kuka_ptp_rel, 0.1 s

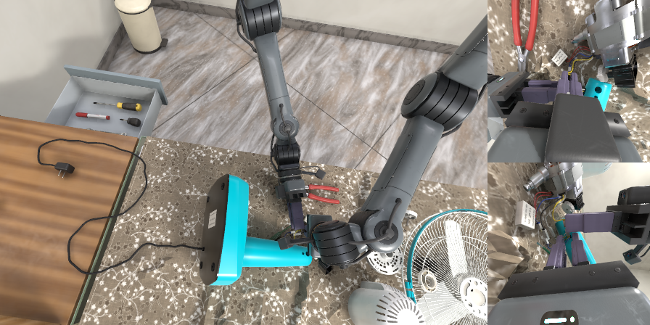R joints -22 -8 -21 70 8 24 82, 379 -21 809, 94 21 -26, 26 4 97, 16. L joints 19 -10 -21 56 -45 -92 162, 395 12 816, -24 9 -97, 97 6 -24, 6. Torso joints 585. Base. Camera 506 -211 1476, -41 3 -91, -8 99 7

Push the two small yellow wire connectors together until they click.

R: PTP_REL {A1 0.54, A2 0.06, A3 -0.01, A4 -0.45, A5 -0.01, A6 -0.19, A7 -0.26}
L: GRIP(0.0)
